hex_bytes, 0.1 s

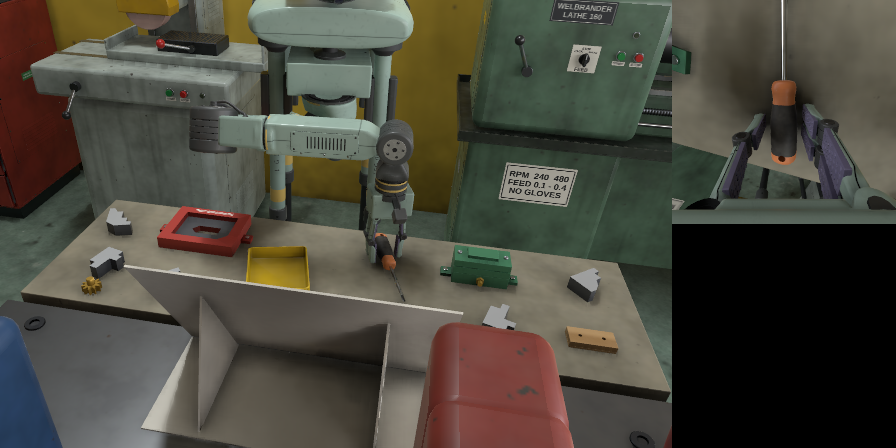R 126 674 964, 0 100 0, -98 0 -18, 46. Base. Camera 1594, 2 54 84, 100 -3 0

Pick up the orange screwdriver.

8018008208008008009E0800800800
